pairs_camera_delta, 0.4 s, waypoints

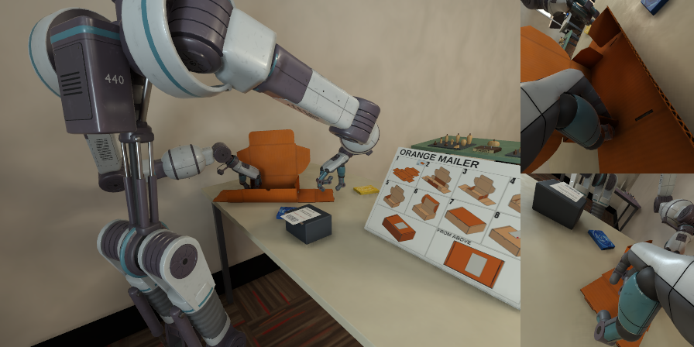R 312 73 1183, -5 97 25, -95 4 -31, 34, tips 23 21 139, 23 96 140, 8 55 93. L -41 81 1316, 10 78 62, -100 7 6, 0, tips 20 -46 152, 26 -63 152, 6 -63 154. Base. Camera 481, -9 -95 -29

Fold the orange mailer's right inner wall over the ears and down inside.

R: position x=+2 y=+5 z=+3 rotation rx=-0.1 ry=+0.1 rz=+0.0 grip=-1 thumb thumb_x=+1 thumb_y=+0 thumb_z=+0 index index_x=+0 index_y=+0 index_z=+0 middle middle_x=+0 middle_y=+0 middle_z=+0 | L: position x=-1 y=+17 z=+7 rotation rx=-0.4 ry=-0.3 rz=+0.7 grip=+1 thumb thumb_x=+5 thumb_y=-28 thumb_z=-11 index index_x=+3 index_y=+15 index_z=-7 middle middle_x=+1 middle_y=+10 middle_z=-5 | base forward=+0 left=+0 turn_left=+0.0
